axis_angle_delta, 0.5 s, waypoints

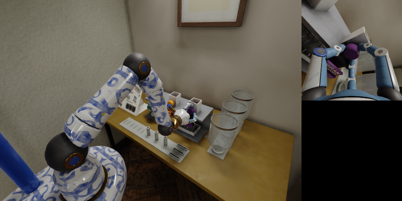R 672 -120 189, 98 -7 -20, 4 -87 49, 36, tips 0 -27 145, 23 13 146, -21 12 146. Base. Camera -14 -400 716, 65 55 -52, 60 -79 -8

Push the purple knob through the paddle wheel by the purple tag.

position: 0.0 0.0 -0.1; rotation: 0.58 -0.22 0.79 0.1; gripper: 4.2; thumb: 0.0 -0.3 0.0; index: 0.2 0.2 0.1; middle: -0.2 0.1 0.0
base: 0.0 0.0 0.0
